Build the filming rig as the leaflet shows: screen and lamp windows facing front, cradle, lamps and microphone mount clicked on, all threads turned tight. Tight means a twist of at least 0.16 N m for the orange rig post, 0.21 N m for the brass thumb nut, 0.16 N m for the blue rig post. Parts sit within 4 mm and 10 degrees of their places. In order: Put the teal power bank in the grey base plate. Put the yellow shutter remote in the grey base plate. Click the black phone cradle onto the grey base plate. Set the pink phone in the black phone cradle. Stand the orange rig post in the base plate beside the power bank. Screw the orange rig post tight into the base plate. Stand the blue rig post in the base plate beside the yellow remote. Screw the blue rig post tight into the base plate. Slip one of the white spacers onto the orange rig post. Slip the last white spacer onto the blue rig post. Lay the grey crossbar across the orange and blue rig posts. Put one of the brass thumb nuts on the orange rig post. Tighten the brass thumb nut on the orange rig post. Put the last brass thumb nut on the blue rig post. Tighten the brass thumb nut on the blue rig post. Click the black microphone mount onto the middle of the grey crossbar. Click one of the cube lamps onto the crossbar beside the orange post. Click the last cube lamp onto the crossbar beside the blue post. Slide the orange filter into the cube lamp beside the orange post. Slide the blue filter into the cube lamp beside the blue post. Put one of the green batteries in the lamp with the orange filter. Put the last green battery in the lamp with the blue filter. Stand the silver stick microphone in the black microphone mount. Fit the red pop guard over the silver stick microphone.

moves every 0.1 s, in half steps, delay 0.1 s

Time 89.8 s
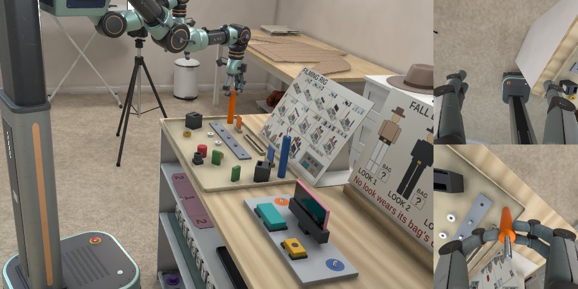C524 R524630660501600501550499587017t500483628i512518630m488517630e468566603 L465605716500600500562500421126t500575645i512426647m488426647e404574671

hold
R497498497
R497490497m500488494
R497476497
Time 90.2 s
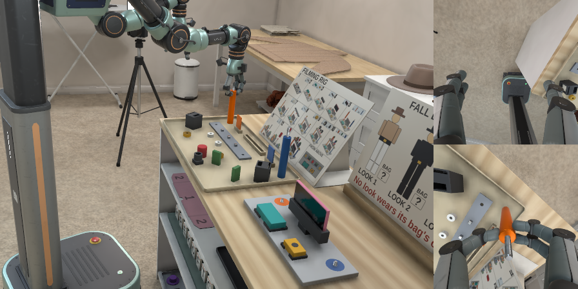C524 R524629660500600501550499587017t500484629i512518630m488517631e468566603 L465605716500600500562500421126t500575645i512426647m488426647e404574671

R499450496
R501430489498496501500
R507418473498490501500
R516418452498482501500
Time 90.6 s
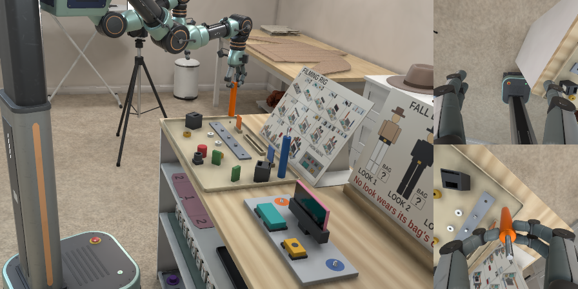C524 R525616657500600500547500588017t500484628i512518631m488517631e467566602 L465605716500600500562500421126t500575645i512426647m488426647e404574671

R522438430498474501500
R531454410500468500500
R536476397501462502500
R537492388499458502500
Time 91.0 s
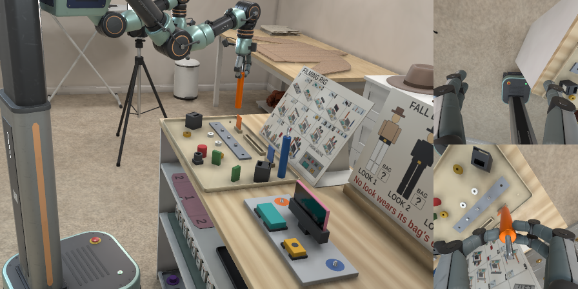C524 R533607636500600500521500598017t500484628i512518631m488517631e472571591 L465605716500600500562500421126t500575645i512426647m488426647e404574671

R538502384498456501500
R538506382500456500500
R536506384500456500500
R535506380500456500500
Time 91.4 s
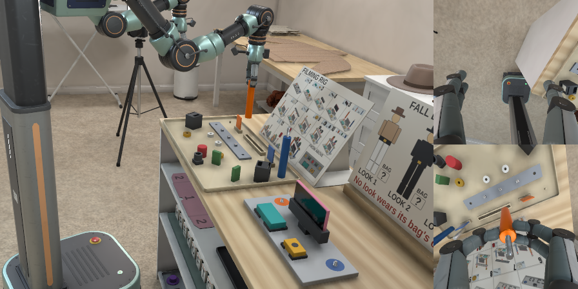C524 R541608611500600500488500599017t500484628i512518631m488517631e478575570 L465605716500600500562500421126t500575645i512426647m488426647e404574671

R532508383500456500500
R531508381498456501500
R527506380498456501500i500487493m500487493
R525506381500456500500
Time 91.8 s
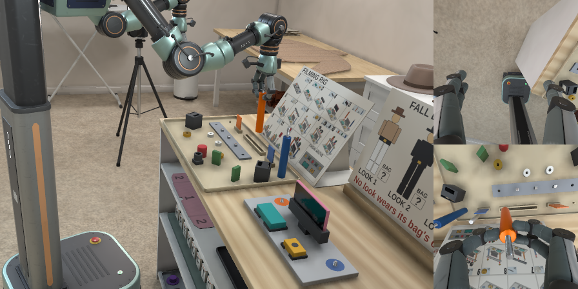C524 R548610589500600499460501592017t500484629i512518631m488517631e483572547 L465605716500600500562500421126t500575645i512426647m488426647e404574671

R521506380500456500500
R518506379500456500500
R516506379500456500500
R516506377500454500500
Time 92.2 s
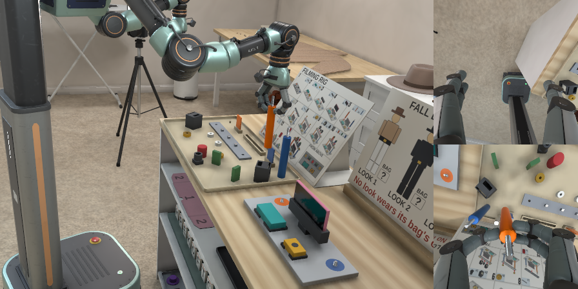C524 R553613559500600500429500571017t500484629i512518631m488517631e484562523 L465605716500600500562500421126t500575645i512426647m488426647e404573672

R514506380500454500500
R512506378500456500500
R510506379500456500500
R509506383499458498500
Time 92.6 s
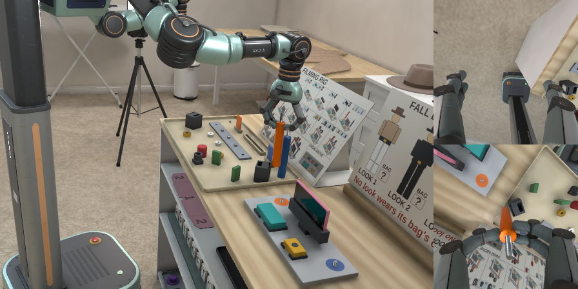C524 R556615536499600500412499547017t500484629i512518631m488517631e482548506 L465605716500600500562500421126t500575645i512426647m488426647e404573672

R507514392499460498500
R506520409500466500500
R504522431500474500500
R503520451498482499500
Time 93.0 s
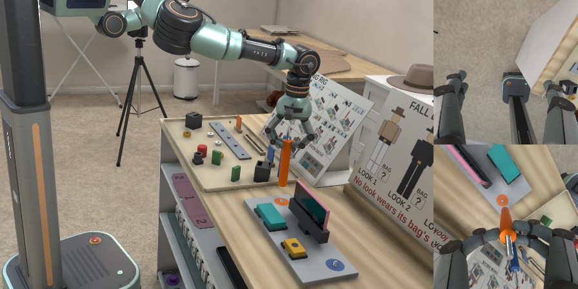C524 R558620515500600500403500522017t500484629i512518631m488517631e482542502 L465605716500600500562500421126t500575645i512426647m488426647e404573672

R499518473498490501500
R495514491500494500500
R495508497
hold
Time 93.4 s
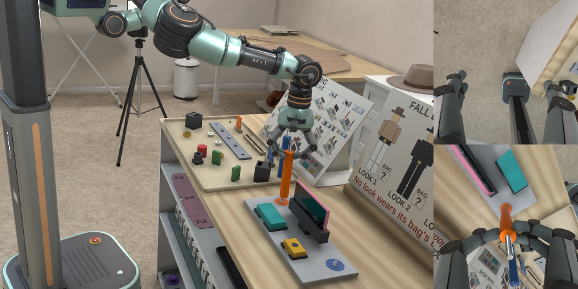C524 R558623512500600500402500518017t500484629i512518631m488517631e482544503 L465605716500600500562500421126t500575645i512426647m488426647e404573672

hold
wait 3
R494494502
hold
R496494501
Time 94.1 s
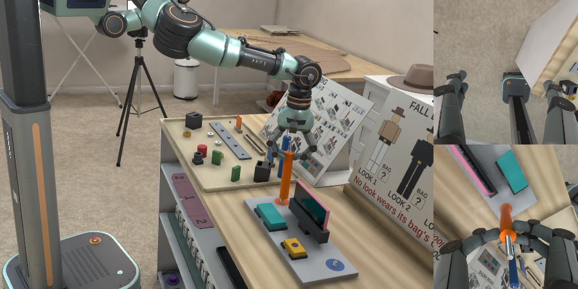C524 R558623513500600500402500519017t500484629i512518631m488517631e482544503 L465605716500600500562500421126t500575645i512426647m488426647e404573672

hold
hold
Rt500511494i500487492
hold
L496498501
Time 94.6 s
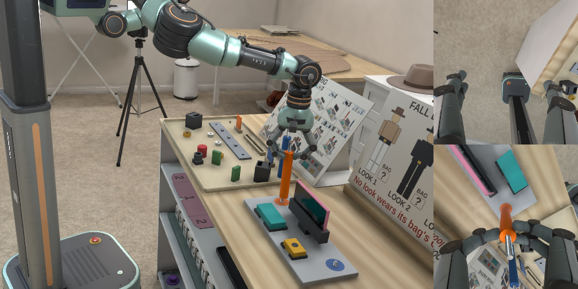C524 R558623513500600500402500519017t500484629i512517631m488517631e482544503 L465605716500600500562500421126t500575645i512426647m488426647e404573672

hold
hold
R498496499501500502500
R498500501501500504500
R499502502502500506500
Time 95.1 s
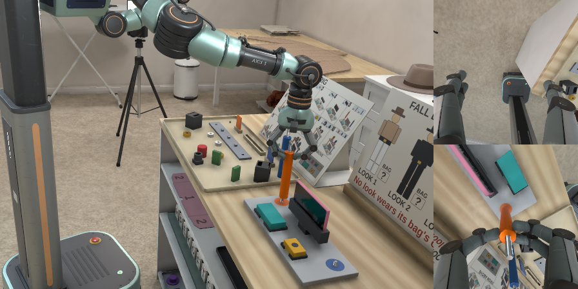C524 R559623513498600500402498519017t500484629i512517631m488517631e482545504 L465605716500600500562500421126t500575645i512426647m488426647e404573672

R496502501
R496500501
R496502499
R496504499
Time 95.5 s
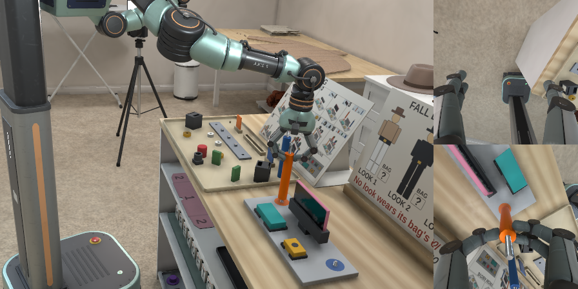C524 R559624513496600501402496519017t500484629i512517631m488517631e483547506 L465605716500600500562500421126t500575645i512426647m488426647e404573672

R496504501
R496504501
R496504501
R496502501
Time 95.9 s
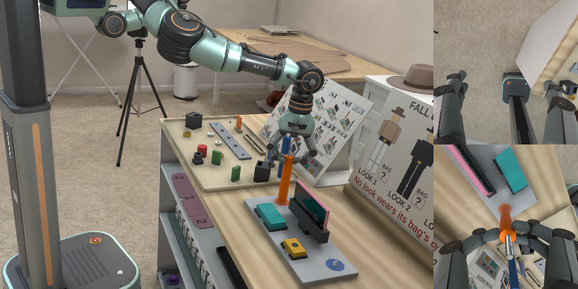C524 R559626513496600500402496519017t500484629i512517631m488517631e483548507 L465605716500600500562500421126t500575645i512426647m488426647e404573672

hold
hold
R496502501
hold
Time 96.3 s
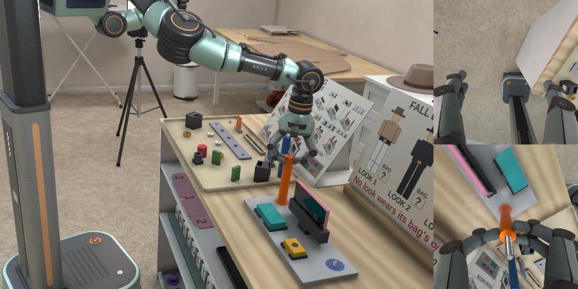C524 R559626513497600500402497519017t500483628i512517630m488517631e483548508 L465605716500600500562500421126t500575645i512426647m488426647e404573672

R496496501
hold
hold
hold
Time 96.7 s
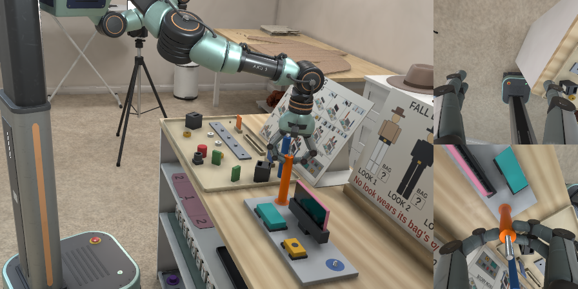C524 R559626513496600501402496519017t500483629i512517630m488517631e483548507 L465605716500600500562500421126t500575645i512426647m488426647e404573672

hold
hold
R496498501500528500500
R496498501500558500500
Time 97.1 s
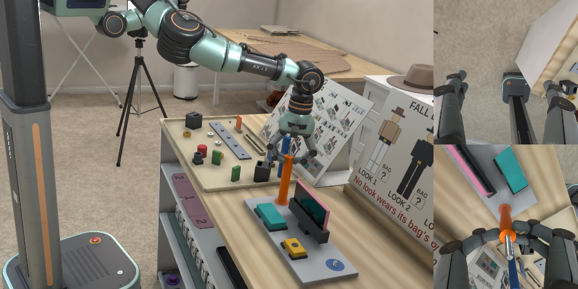C524 R559626513497600501405496532017t500483629i512517630m488517631e483548507 L465605716500600500562500421126t500575645i512426647m488426647e404573672

R496498499500584500500t500511495m500488493
R496498499500604500500
R496498499500614500500
R494498500500612500500
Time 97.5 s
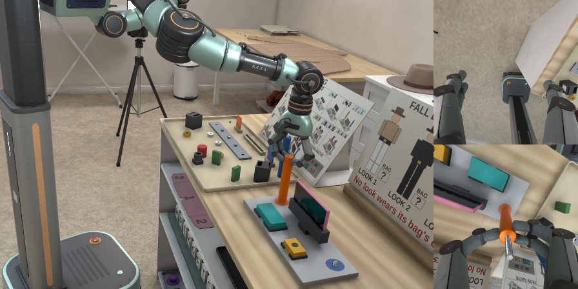C524 R559626512498600503444496583017t500483629i512517630m488517631e483547506 L465605716500600500562500421126t500575645i512426647m488426647e404573672

R494498500500612500500
R494498500500612500500
R494498502502610499500
R494498502500612500500
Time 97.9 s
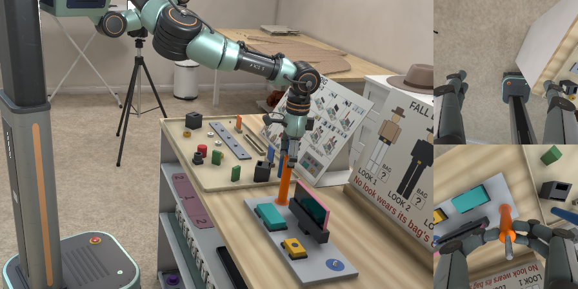C524 R558626512501600504533496594017t500483629i512517630m488517631e481545503 L465605716500600500562500421126t500575645i512426647m488426647e404573672

R494498502500610500500
R494498502499608498500t500510496
R494498502499608498500
R494498502502610499500
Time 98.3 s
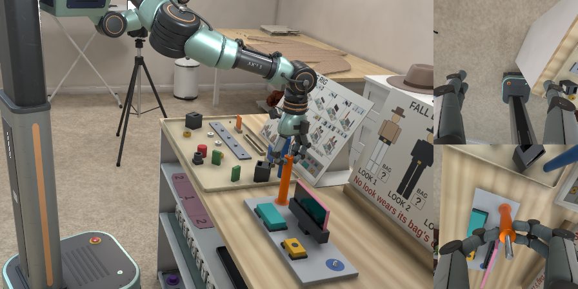C524 R558626512504600501587496550017t500483629i512517630m488517631e480543501 L465605716500600500562500421126t500575645i512426647m488426647e404573672

R496498501502610499500
R497498503500612500500
R497498503500612500500
R497498503501612498500
